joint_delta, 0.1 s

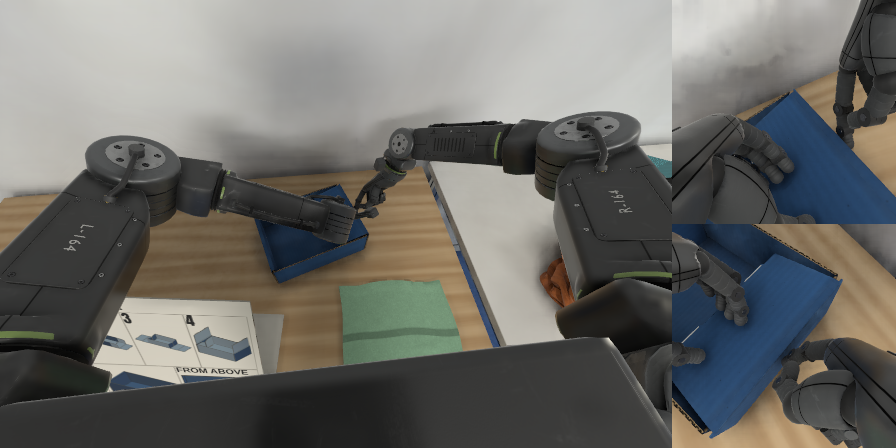R joints 84 33 -117 72 122 -56 7, 497 -140 90, -69 10 -71, 66 47 -58, 0, tips 28 66 79, 25 93 102, 5 34 54, -9 31 50, -18 32 46. L joints 82 8 -117 99 35 -74 132, 485 -50 88, 7 -21 -98, -96 -29 0, 36, tips 13 -14 104, 18 -64 106, 4 -63 105, -10 -64 102, -23 -66 92. Torso joints 772. Base. Head -6 57. Camera 124 -8 648, 53 -5 -84, -10 -99 0

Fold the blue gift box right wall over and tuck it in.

R499500500499501499499500t500499500i499500500m500500500r500500500l500500501 L480507501483477519520501t500500500i500500500m499499500r500499500l500501500 B500500500
